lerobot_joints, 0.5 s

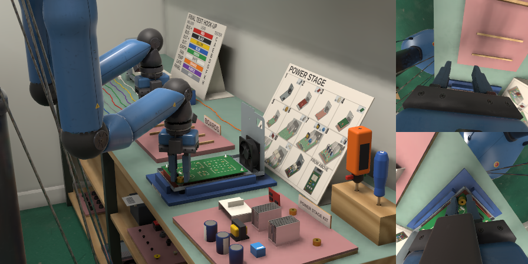R joints -33 -6 106 0 -99 156, 343 -42 60, 0 0 -100, -85 53 0, 23. L joints 7 -8 122 0 -113 -97, 368 252 137, 0 0 -100, 100 0 0, 50. Torso joints 729. Base. Camera -138 -1462 704, 33 88 -33, 93 -36 -3
{"right_j1.pos": -33.4, "right_j2.pos": -6.4, "right_j3.pos": 105.8, "right_j4.pos": -0.1, "right_j5.pos": -99.4, "right_j6.pos": 155.6, "right_grip.pos": 25, "left_j1.pos": 7.1, "left_j2.pos": -8.3, "left_j3.pos": 121.5, "left_j4.pos": -0.1, "left_j5.pos": -113.3, "left_j6.pos": -97.1, "left_grip.pos": 53, "t1.pos": 728.9, "forward.pos": 0.0, "left.pos": 0.0, "turn_left.pos": 0.0}

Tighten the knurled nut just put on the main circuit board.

{"right_j1.pos": -33.4, "right_j2.pos": -6.4, "right_j3.pos": 106.8, "right_j4.pos": -0.1, "right_j5.pos": -100.4, "right_j6.pos": 130.6, "right_grip.pos": 25, "left_j1.pos": 7.1, "left_j2.pos": -8.3, "left_j3.pos": 121.5, "left_j4.pos": -0.1, "left_j5.pos": -113.3, "left_j6.pos": -97.1, "left_grip.pos": 53, "t1.pos": 728.9, "forward.pos": 0.1, "left.pos": -0.1, "turn_left.pos": 0.0}
